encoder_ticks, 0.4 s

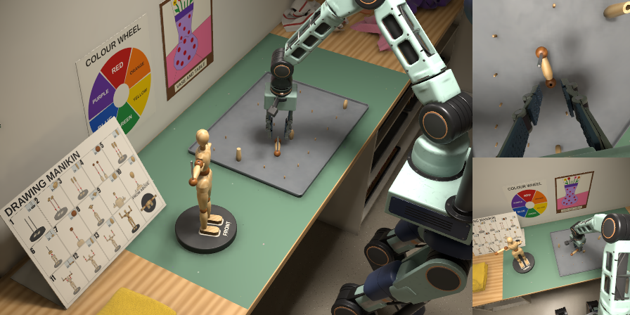R joints 21 44 19 105 -38 34 88, 531 -87 56, 6 -13 -99, 89 45 0, 37. Torso joints 331. Base. Camera -173 1364 1339, 38 -65 -65, -86 -51 0
2286,2549,2265,3243,1618,2430,3049,37,331,0,0,2048

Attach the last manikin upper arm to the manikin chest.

2273,2584,2244,3233,1610,2404,3062,37,331,0,0,2048
